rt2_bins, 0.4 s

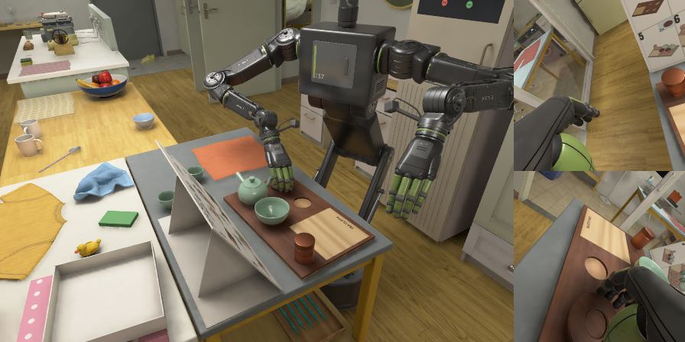R 374 -5 791, 4 9 -100, 53 84 10, 78, tips 15 -3 125, 21 89 125, 4 90 125, -13 84 122, -27 85 109. L 497 405 977, 0 -1 -100, -100 -1 0, 96, tips 15 12 123, 21 -104 125, 4 -106 126, -12 -107 122, -28 -104 102. Base. Camera 1184 562 1444, -65 -55 -52, -63 78 -3

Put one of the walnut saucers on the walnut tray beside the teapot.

0 129 130 126 118 134 128 88 128 128 128 128 128 128 128 128 128 128 128 128 128 128 128 128 128 128 128 128 128 0 128 128 128 128 128 128 128 128 128 128 128 128 128 128 128 128 128 128
